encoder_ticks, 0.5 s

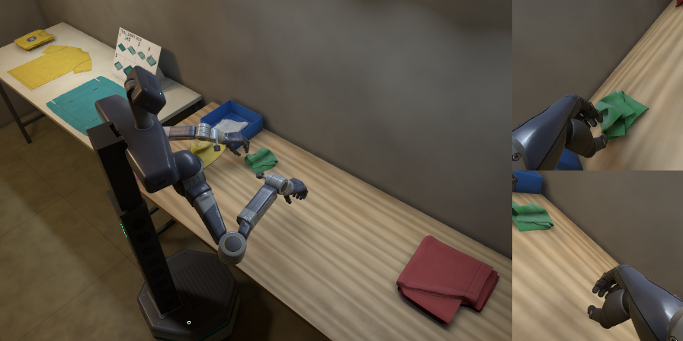R joints 85 72 -89 108 71 -56 3, 466 -309 939, 5 1 -100, 94 34 5, 23, tips 15 28 124, 21 66 125, 4 66 126, -13 66 122, -27 68 110. L joints 71 40 -105 116 8 -56 39, 478 125 875, 28 -7 -96, -93 24 -29, 23, tips 15 -28 124, 21 -66 126, 4 -66 125, -12 -66 122, -28 -68 109. Torso joints 574. Base. Camera -254 -1320 2305, 35 63 -69, 84 -53 -6
3015,2865,1033,3282,2855,1406,2078,23,15,28,124,21,66,125,4,66,126,-13,66,122,-27,68,110,2859,2499,859,3367,2140,1414,2488,23,15,-28,124,21,-66,126,4,-66,125,-12,-66,122,-28,-68,109,574,0,0,2048

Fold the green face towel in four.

3014,2864,1033,3282,2854,1407,2079,24,15,27,125,21,66,125,4,66,126,-13,66,121,-27,69,110,3010,2346,666,3297,1795,1558,2623,23,15,-28,124,21,-66,125,4,-66,125,-12,-67,122,-28,-68,109,574,0,0,2048
